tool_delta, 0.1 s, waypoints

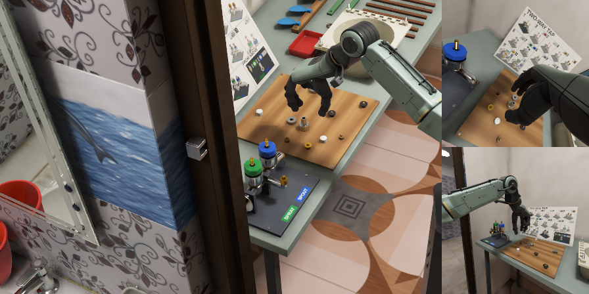R 97 1230 1429, 0 100 -1, -85 0 53, 50, tips 19 22 149, 31 91 151, 8 91 150, -13 48 80. Camera 1347, -7 68 73, 99 10 0

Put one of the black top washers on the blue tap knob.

R410493536499499500501t500500500r500500500
